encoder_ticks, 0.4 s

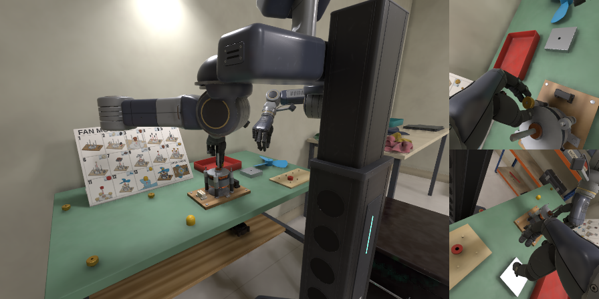R joints 72 96 -91 112 131 -75 -76, 319 -194 152, 0 0 -100, -34 94 0, 40, tips 15 19 124, 24 74 125, 6 74 125, -10 41 66, -21 39 59. L joints 32 88 -94 126 57 -75 62, 356 32 112, -5 10 -99, -81 58 10, 19, tips 15 -28 125, 24 -63 126, 6 -62 125, -10 -41 66, -21 -39 59. Torso joints 528. Base. Camera -312 503 388, 78 -58 -26, -60 -80 -2
2873,3142,1007,3325,3538,1192,1179,40,15,19,124,24,74,125,6,74,125,-10,41,66,-21,39,59,2414,3053,981,3485,2701,1196,2755,19,15,-28,125,24,-63,126,6,-62,125,-10,-41,66,-21,-39,59,528,0,0,2048

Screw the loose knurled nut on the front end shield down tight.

2872,3142,1007,3324,3538,1191,1179,39,15,19,124,24,74,125,6,74,125,-10,41,65,-21,39,60,2444,3053,982,3475,2738,1257,2627,0,20,-69,103,21,-43,116,5,-48,116,-10,-41,61,-20,-40,54,528,0,0,2048
